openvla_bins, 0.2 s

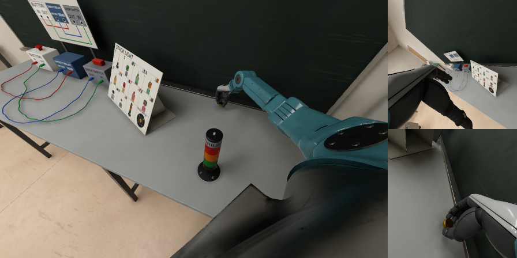R 150 -142 851, 1 66 75, -48 -66 58, 20, tips 15 28 125, 24 63 125, 7 63 125. L -153 -252 60, -7 59 81, 61 67 -43, 96, tips 15 12 123, 21 -106 124, 4 -106 125. Base. Camera 579, 0 -66 -75

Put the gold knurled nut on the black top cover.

112 138 107 128 113 113 12 128 128 128 128 128 128 128 128 128 128 128 128 128 128 128 255 128 128 128 128 128 128 128 128 128 128 128 128
